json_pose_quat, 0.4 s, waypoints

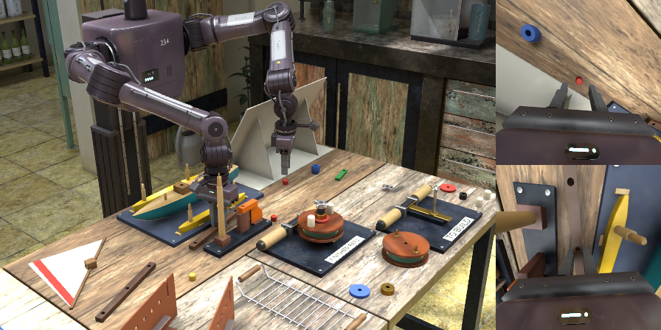R 545 -166 824, 0 -1 -100, -98 -18 0, 17. L 510 179 857, 0 0 -100, 51 -86 0, 40. Base. Camera 1602 -1200 1677, -61 67 -42, 75 66 -3
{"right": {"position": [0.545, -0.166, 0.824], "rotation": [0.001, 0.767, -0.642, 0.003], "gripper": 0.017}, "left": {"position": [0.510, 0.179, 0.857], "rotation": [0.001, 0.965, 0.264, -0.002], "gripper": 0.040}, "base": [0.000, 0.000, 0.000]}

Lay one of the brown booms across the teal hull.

{"right": {"position": [0.494, -0.179, 0.939], "rotation": [0.000, 0.882, -0.471, 0.000], "gripper": 0.000}}
